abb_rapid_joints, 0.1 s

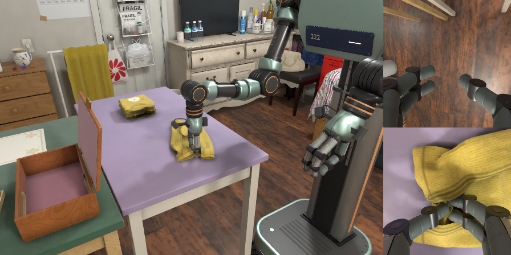R joints 20 -4 81 -4 -101 109, 522 -205 16, 0 0 -100, -32 -95 0, 0, tips 0 -6 142, 12 8 144, -12 8 144. L joints -3 8 136 13 -106 7, 435 231 172, 42 -10 -90, -91 2 -42, 31, tips 0 25 146, 12 -23 147, -12 -23 147. Torso joints 745. Base. Camera 941 551 563, -42 -78 -46, -87 49 -3
T_ROB_R: MoveAbsJ [19.5,-4.5,81.0,-4.1,-100.6,109.4], vmax, fine, tool0;
T_ROB_R: g_MoveTo 0.0;
T_ROB_R: Set_thumb [0.0,-6.3,142.1];
T_ROB_R: Set_index [11.5,8.0,144.2];
T_ROB_R: Set_middle [-11.5,7.9,144.4];
T_ROB_L: MoveAbsJ [-3.5,8.0,135.8,13.0,-106.2,6.7], vmax, fine, tool0;
T_ROB_L: g_MoveTo 31.0;
T_ROB_L: Set_thumb [0.0,24.6,145.5];
T_ROB_L: Set_index [11.5,-23.5,146.8];
T_ROB_L: Set_middle [-11.5,-23.5,146.7];
Set_torso [744.7];
Set_base [0.0,0.0,0.0];

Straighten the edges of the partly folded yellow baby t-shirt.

T_ROB_R: MoveAbsJ [19.3,-4.1,81.3,-3.8,-100.7,109.4], vmax, fine, tool0;
T_ROB_R: Set_thumb [0.0,5.7,136.1];
T_ROB_R: Set_index [11.5,-3.0,140.2];
T_ROB_R: Set_middle [-11.5,-2.1,140.4];
T_ROB_L: MoveAbsJ [-3.4,7.9,135.8,13.0,-106.2,6.6], vmax, fine, tool0;
T_ROB_L: g_MoveTo 30.9;
T_ROB_L: Set_thumb [0.0,23.9,145.4];
T_ROB_L: Set_index [11.5,-23.6,146.7];
T_ROB_L: Set_middle [-11.5,-22.7,146.6];
Set_base [0.0,-0.1,0.0];
